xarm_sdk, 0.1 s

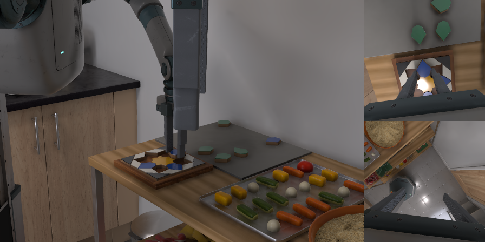R 404 -446 1332, 0 0 -100, 0 -100 0, 128. L 288 457 906, 0 0 -100, 71 -71 0, 46. Base. Camera 445 -994 1487, -9 94 -32, 100 10 1
right.set_servo_cartesian([404.0, -445.9, 1331.7, -179.9, 0.1, 0.0])
right.set_gripper_position(850)
left.set_servo_cartesian([288.5, 456.9, 906.4, -179.9, 0.0, 45.0])
left.set_gripper_position(308)
base.move(0.0, 0.0, 0.0)

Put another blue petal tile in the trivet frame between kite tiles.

right.set_servo_cartesian([404.1, -446.1, 1331.6, -179.9, 0.1, 0.0])
left.set_servo_cartesian([288.4, 457.3, 895.7, -179.7, -0.3, 44.9])
left.set_gripper_position(289)
base.move(-0.1, 0.0, 0.0)
